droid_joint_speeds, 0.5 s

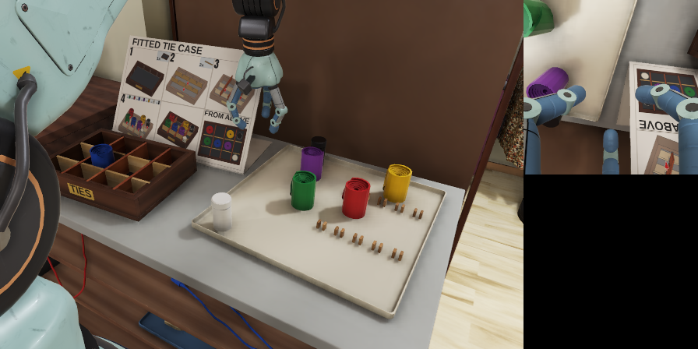R joints -11 47 75 -2 49 -60, 616 123 137, 8 1 -100, 31 95 3, 61, tips 0 -39 146, 33 19 146, -33 19 146. Torso joints 311. Base. Camera -65 -249 488, 75 40 -53, 48 -88 1

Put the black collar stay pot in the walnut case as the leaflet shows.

[0.26, 0.42, -0.86, 0.05, 0.40, -0.44, 0.57, 0.000, 0.000, 0.000, 0.000, 0.000, 0.000, 0.000, 0.000, 0.000, 0.000, 0.000, 0.000, 0.000]
